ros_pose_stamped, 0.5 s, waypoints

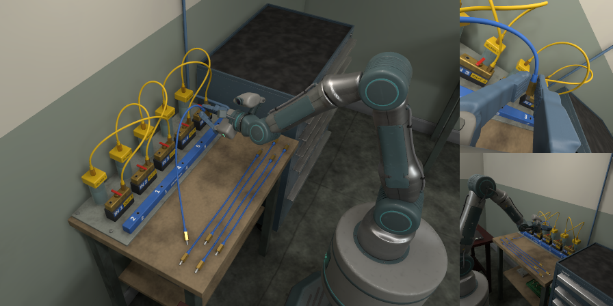R 688 -55 219, 94 -26 -22, -13 -87 48, 12. Base. Camera 175 866 1051, 30 -65 -70, -90 -44 3
pose: {position: {x: 0.6880, y: -0.0551, z: 0.2191}, orientation: {x: 0.774, y: 0.096, z: 0.578, w: 0.238}}
gripper: {position: 0.0124}
base: {forward: 0.0000, left: 0.0000, turn_left: 0.000}

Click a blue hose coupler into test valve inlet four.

pose: {position: {x: 0.7790, y: -0.0477, z: 0.1543}, orientation: {x: 0.695, y: -0.139, z: 0.691, w: 0.142}}
gripper: {position: 0.0064}
base: {forward: 0.0000, left: 0.0001, turn_left: 0.000}
